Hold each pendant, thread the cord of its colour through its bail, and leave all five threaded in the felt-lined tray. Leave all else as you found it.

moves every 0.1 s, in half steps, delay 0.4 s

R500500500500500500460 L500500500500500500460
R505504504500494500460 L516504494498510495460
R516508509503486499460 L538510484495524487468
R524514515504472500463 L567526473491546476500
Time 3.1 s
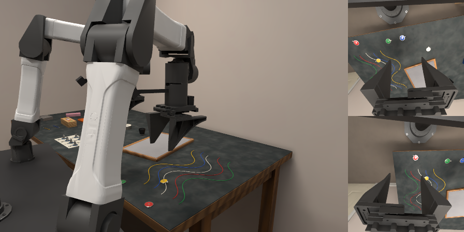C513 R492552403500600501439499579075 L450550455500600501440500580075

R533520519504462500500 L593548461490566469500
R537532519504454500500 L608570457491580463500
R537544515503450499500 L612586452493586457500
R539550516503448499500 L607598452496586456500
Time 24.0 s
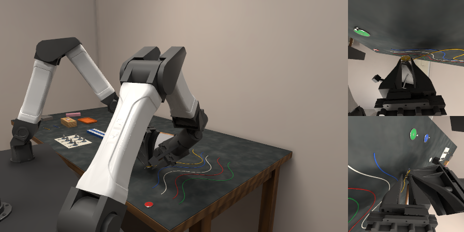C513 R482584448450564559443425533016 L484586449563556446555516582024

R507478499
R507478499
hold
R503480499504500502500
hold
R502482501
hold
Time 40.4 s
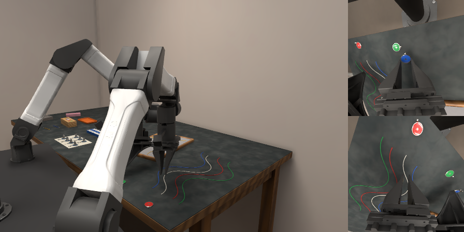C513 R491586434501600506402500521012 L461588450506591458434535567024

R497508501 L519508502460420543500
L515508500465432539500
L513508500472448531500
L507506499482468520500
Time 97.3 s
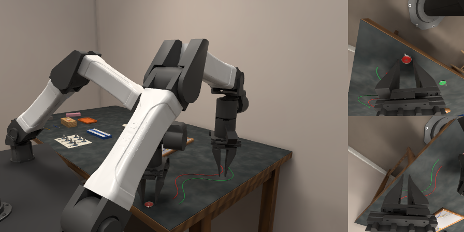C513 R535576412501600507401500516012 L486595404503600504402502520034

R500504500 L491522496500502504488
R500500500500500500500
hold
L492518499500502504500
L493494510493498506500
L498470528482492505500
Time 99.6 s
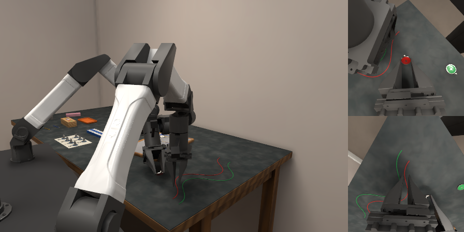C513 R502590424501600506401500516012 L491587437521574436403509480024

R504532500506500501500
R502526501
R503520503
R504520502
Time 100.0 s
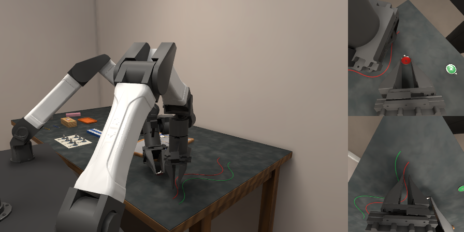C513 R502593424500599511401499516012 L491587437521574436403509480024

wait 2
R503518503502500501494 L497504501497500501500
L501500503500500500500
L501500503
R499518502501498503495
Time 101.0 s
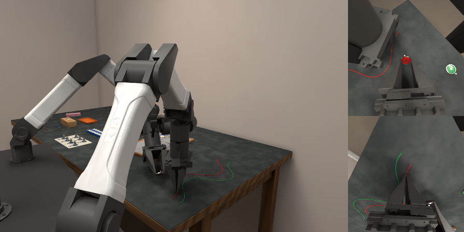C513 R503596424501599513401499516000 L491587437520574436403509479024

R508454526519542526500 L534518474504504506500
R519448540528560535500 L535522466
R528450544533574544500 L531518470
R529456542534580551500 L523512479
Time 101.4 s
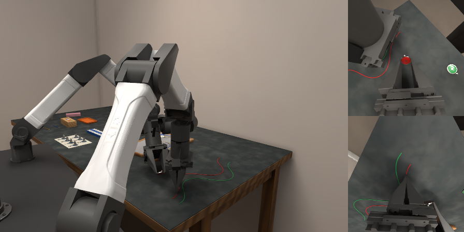C513 R503596424499599513402497518000 L493587437520574436402510480024

R530470540530580555500 L514508489
R524486533524574557500 L508508493
R517492525518558548500
R511498520512540536500
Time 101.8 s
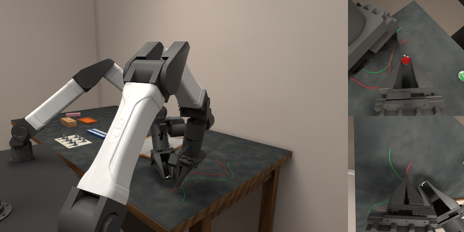C513 R505591428485595527418473549000 L498589432518575436402508482024

R507506510505524522500
R499510502
hold
hold
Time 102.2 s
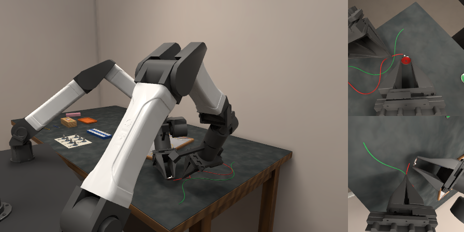C513 R509588434474583549454444569000 L500589431518575436402508482024

R495500496501500503500
R494488495503500499500
R494484495
R494482495
R498480499
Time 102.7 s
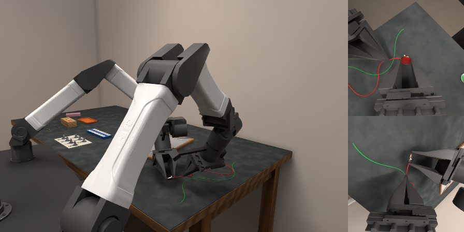C513 R510587436473580553462441571000 L500589431518575436402508482024

hold
hold
hold
R501492503502502501500 L501508498504502502500
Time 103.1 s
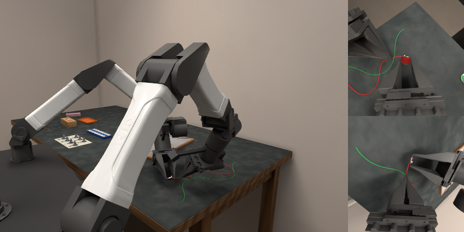C513 R508587435472581552462441571000 L500589431518575436402508482024

R500494504501504503500 L498508499504504500500
hold
R500492504501504503500
L499508497502502501500
hold
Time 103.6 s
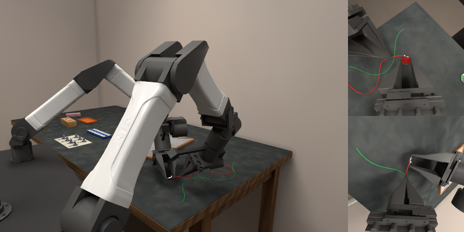C513 R509586434473580553463441571000 L500589431518575436402509482024

hold
L503506499503502499500
L506506501503502497500
L511506501503500497500
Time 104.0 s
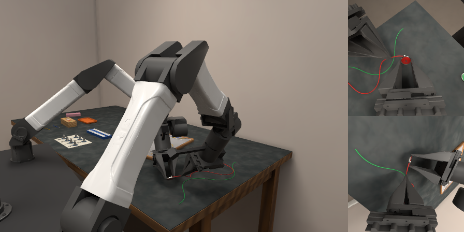C513 R508586435473580553465441572000 L500589432518575437402509483024

L513506501503498497500
L517506501
L519506502502498501500
L522506501
L520506500
L519506502
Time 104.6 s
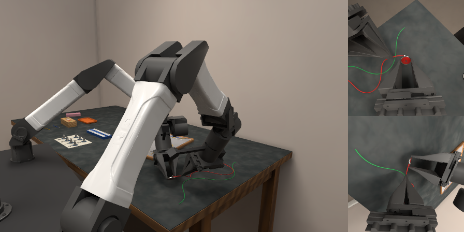C513 R508586435473580553465441572000 L501589432519576438402511482024

L518508504
L514508502
hold
hold
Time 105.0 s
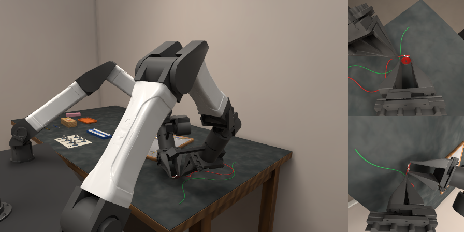C513 R508586435473580553465441572000 L504588433521576438402512482024

hold
R499496502502500501516
hold
R500492500503500499500
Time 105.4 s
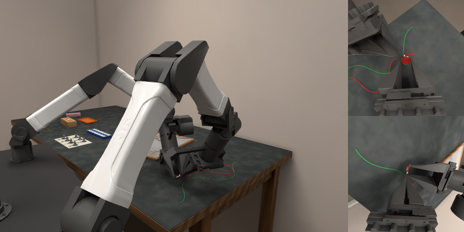C513 R508586435473580553465441572000 L506588433520576438402511482024

R501486498
hold
hold
R498488499504498500500
hold
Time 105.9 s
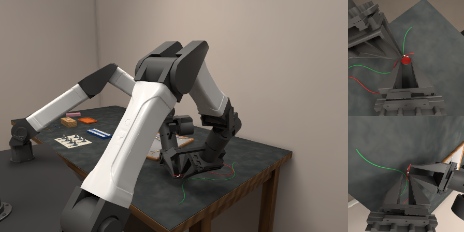C513 R509586434473581553465441572016 L506589433520576438402511482024

hold
R496484498505506494500
R491482496508514488500
R483478490509526480500
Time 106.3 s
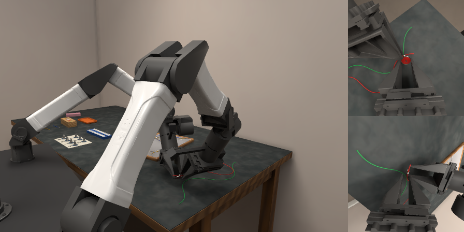C513 R509586434473581553465441572016 L506589433520576438402511482024

R473474488512532475500
R469474486513532475500
R475478488512528479500
R485486493508520488500
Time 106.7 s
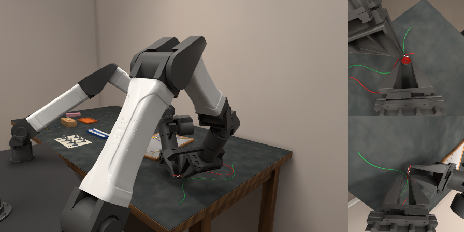C513 R508585433478580555466441573016 L506589433520576438402511482024

R495492498
hold
hold
R498504505
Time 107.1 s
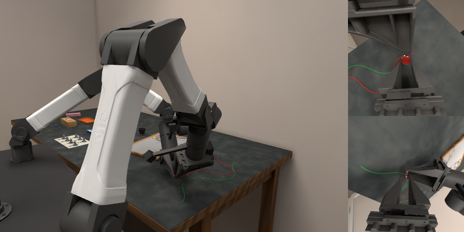C513 R503582431499579562471441575016 L506588433520576438402511482024

R495514511500500500500
R493518516
R494522517
R497516516500502500500
R500508513
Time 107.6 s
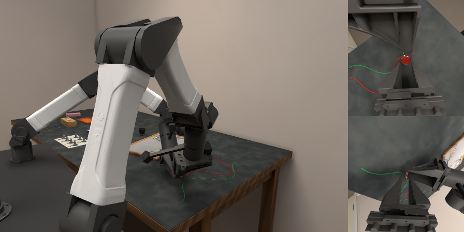C513 R503582431501578562473440576016 L506588433520576438402511482024

hold
hold
R501502507501500498484
hold
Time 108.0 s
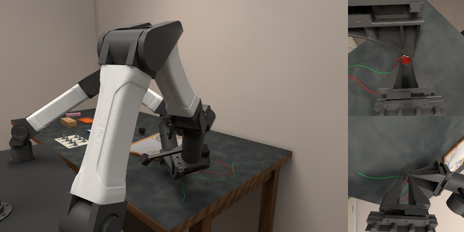C513 R501585432500579562473441576016 L506588433520576438402511482024

hold
hold
R501502507
R494496504
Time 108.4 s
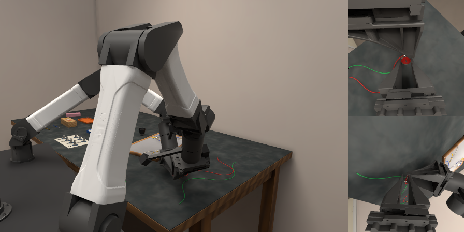C513 R501584433500578562473440576005 L506588433520576438402511482024

R487490499503500497500
R477488492
R467488485
R468488488
R475490493
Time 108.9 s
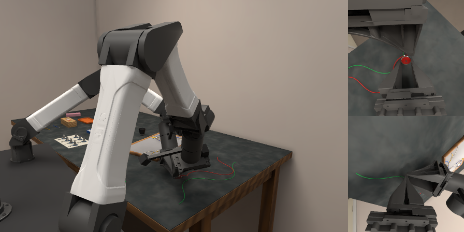C513 R501584433501578562473440576000 L506588433520576438402511482024

R486492496 L501508498499500502500
R492494499
hold
hold
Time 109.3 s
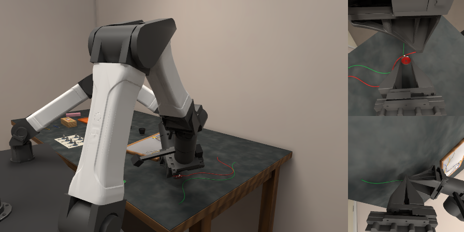C513 R496584431501578562473440575000 L506588433520576438402511482024

R495500506498494495500 L496494523505496502500
R490506513493486490500 L489482548509490504500
R483506523489476486500 L481466581516482503500
R478504534486470483500 L476450610521476503500
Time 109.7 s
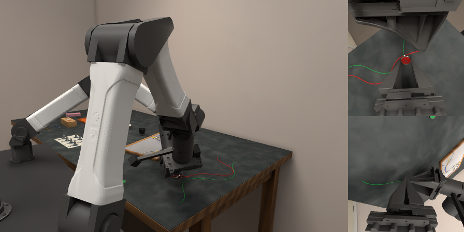C513 R495584430501578562473440575000 L506589433520576438402511482024

R476502538482466481500 L476442630525472503500
R473502536482466481500 L479446633527470504500
R473502536481464478500 L480452636527468504500
R471504535483462479500 L480460636527468504500
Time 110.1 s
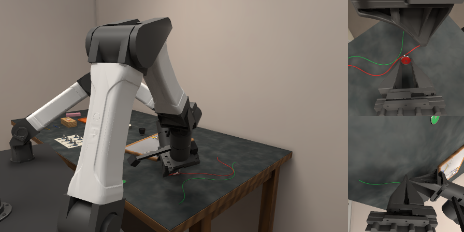C513 R493584433500580560463444574000 L504587442521580444403509476024

R471504535482462481500 L477470637526468505500
R471502535482462481500 L477478637526468505500
R471502535482462481500 L476490641527466508500
R473502534483460479500 L475496642526466510500
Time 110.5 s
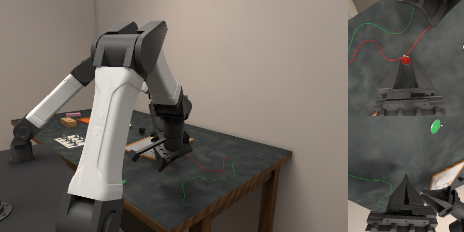C513 R488583439498585552442457569000 L501579464528588461409513462024

R472502533483460479500 L477498643524466509500
R472504533482458481500 L478500644524466509500
R471504535482458481500 L477514643524466511500
R472504538484460482500 L472528639522466514500
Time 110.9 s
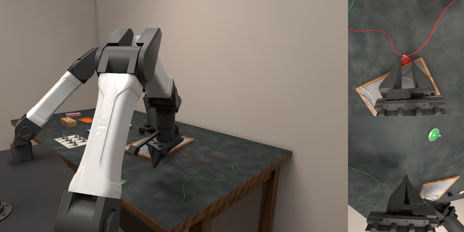C513 R483583446497590543422472556000 L495580490528594482417514446024

R470504541487464485500 L471538636519466515500
R470504552493474490500 L471542632519466515500
R469504583510498507500 L473542626520466514500
R471506612528524521500 L475538612518470513500
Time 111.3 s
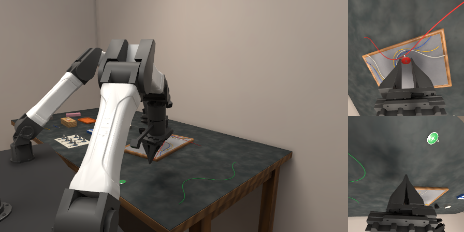C513 R479582452498594535410483539000 L493578511527596500427520435024

R471508612531534528500 L480530579511480509500
R478512597530534527500 L486522546506488507500
R488508565519522517500 L490516522
hold
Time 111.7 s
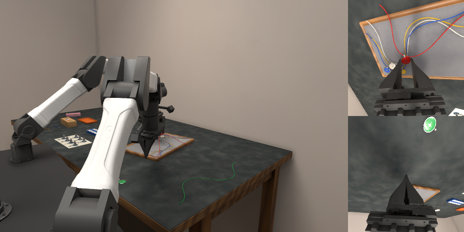C513 R475581463497593537406485531000 L489585532518597516438524425024

R496502518 L495510506499496502500
R498504510503500503500
hold
hold
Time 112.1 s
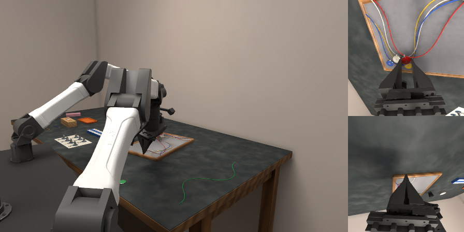C513 R472582477494586551416468543000 L487587540514597521442525422024

R487496525512510508500 L497518501499498502500
R475488546524522515500 L499526497497500501500
R464490569538540528500 L498536499
R455490585546550534500 L497544497
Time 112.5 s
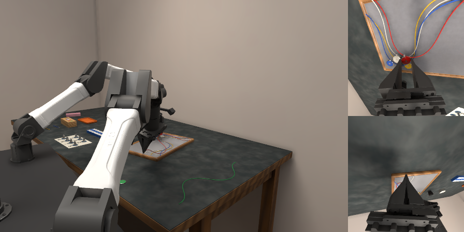C513 R472582478493585552416467543000 L487587540514597521443525422024

R462500597545546531500 L497542497
R480508596535536525500 L495536498
R503528580521520516500
R518552561
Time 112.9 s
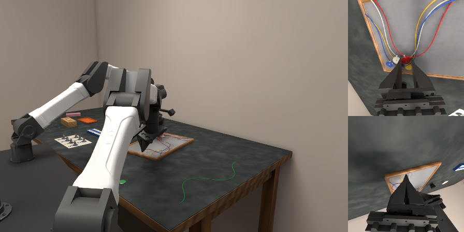C513 R469584486494577564427453550000 L488589540515597521443526422024

R516562533
R515560511495502502512 L499516497497498501507
R500500500500500500505 L500500500500500500500
hold
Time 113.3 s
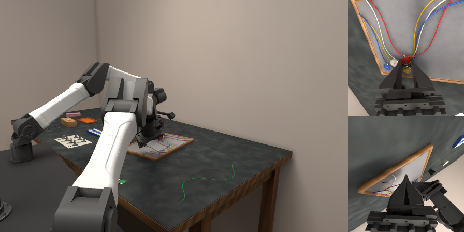C513 R467583501499562578445434551000 L488591540514597521443525422024

hold
hold
hold
R503492499500500500511
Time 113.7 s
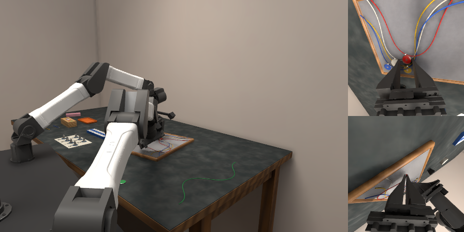C513 R466585505498559580445432549001 L488591540515597521443526422031

R504488500
R506490496499502497500 L501496498500500500500
L501478498501500498500
R507488494 L498456499501500498503
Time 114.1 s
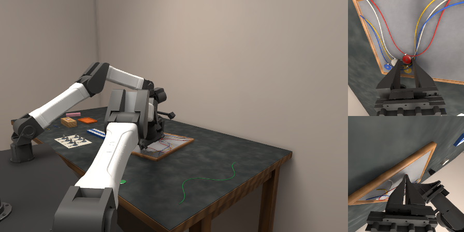C513 R467587505498560580445432549003 L488591540515597521443526422031

R502470490 L500438496
R500450485502502496500 L501428498503502497500
R501430470500500496500 L501434487503512497500
R505422452497498492500 L499450469503526499500
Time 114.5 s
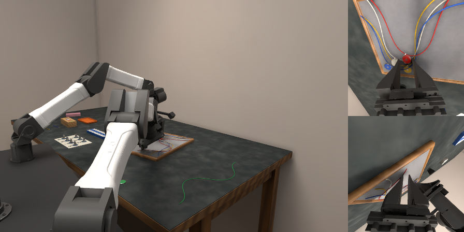C513 R467586505498559580445432549012 L488591540515597521443526422031

R523430425488494483500 L495460443505550502500
R545446397477490474500 L488466415506574507500
R564468373467486467500 L485470399507590510500
R576488357459482464500 L482474391508598512500
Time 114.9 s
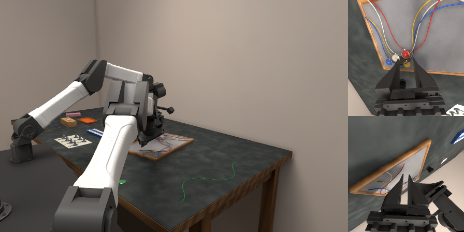C513 R467580502499561579445433550012 L487584538514597520440525424034

R579500351454478466500 L477478386508600510500
R577508350453474468500 L474482387508600510500
R574510351455472473500 L474486387509600509500
R574510351455470477500 L479490387510600507500
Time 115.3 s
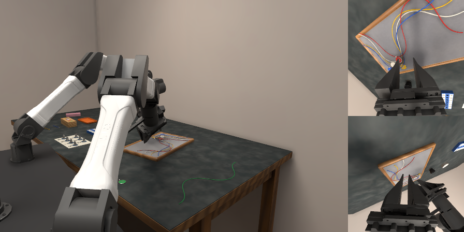C513 R473573485503571570432450554012 L484580524517597516413522457034

R576514352455468482500 L478492384508602506500
R579520356456466486500 L478496384508602506500
R579528356456464491500 L475500385508600506500
R578536358458464496500 L473504385509600504500
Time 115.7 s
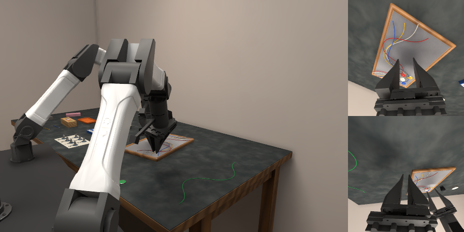C513 R486576460508587549417478552012 L480579505517598510402515514034

R569544367458468501500 L473506386507600503500
R559546384463472503500 L473508386507602503500
R538534421474480504500 L472510388507602503500
R521528450 L468514387505602502500
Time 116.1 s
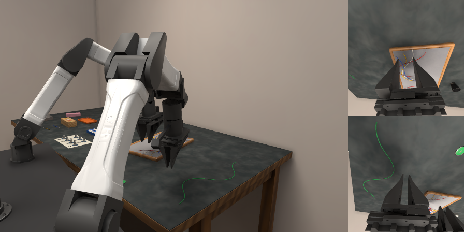C513 R499581436506597525407497537012 L475579485516599505427508568034

R509522471488496501500 L467518384505602502500
L467520384504602500500
L467524384504602500500
L467526390504598500500
